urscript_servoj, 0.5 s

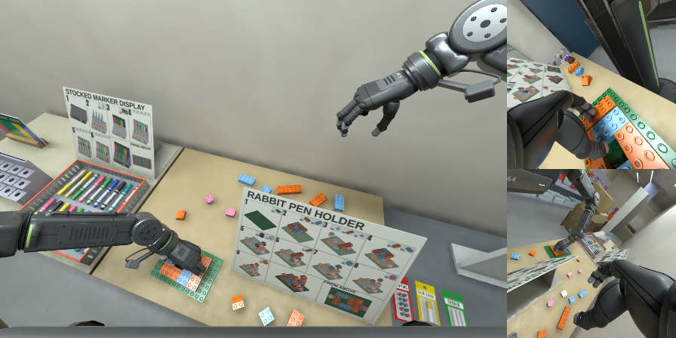R joints 112 66 -99 105 129 -73 -49, 449 -220 422, 0 1 -100, 7 100 1, 51, tips 13 7 105, 20 71 105, 6 71 105, -8 34 56, -18 33 50. L joints 66 60 -118 113 96 -34 -77, 278 189 42, 2 4 -100, 40 92 5, 47, tips 13 -9 104, 19 -69 106, 6 -69 106, -8 -33 55, -18 -32 50. Torso joints 818. Base. Head 0 52. Camera 128 -1 702, 62 0 -78, 0 -100 0
servoj([1.9550, 1.1468, -1.7321, 1.8314, 2.2528, -1.2672, -0.8568]) # right
rq_move(94) # right
set_thumb([0.013, 0.007, 0.105]) # right
set_index([0.020, 0.071, 0.105]) # right
set_middle([0.006, 0.071, 0.105]) # right
set_ring([-0.008, 0.034, 0.056]) # right
set_little([-0.018, 0.033, 0.050]) # right
servoj([1.1458, 1.0518, -2.0663, 1.9780, 1.6731, -0.6008, -1.3393]) # left
rq_move(106) # left
set_thumb([0.013, -0.009, 0.104]) # left
set_index([0.019, -0.069, 0.106]) # left
set_middle([0.006, -0.069, 0.106]) # left
set_ring([-0.008, -0.033, 0.055]) # left
set_little([-0.018, -0.032, 0.050]) # left
set_torso([0.818])
set_base([0.000, 0.000, 0.0000])
set_head([-0.0001, 0.9003])

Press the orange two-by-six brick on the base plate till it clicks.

rq_move(93) # right
set_thumb([0.013, 0.008, 0.105]) # right
set_ring([-0.008, 0.034, 0.055]) # right
servoj([1.1520, 1.0550, -2.0700, 1.9851, 1.6523, -0.6048, -1.3187]) # left
rq_move(83) # left
set_thumb([0.012, -0.008, 0.105]) # left
set_index([0.020, -0.074, 0.105]) # left
set_middle([0.005, -0.074, 0.106]) # left
set_little([-0.018, -0.032, 0.049]) # left
set_base([0.000, 0.000, 0.0003])
set_head([0.0028, 0.9031])
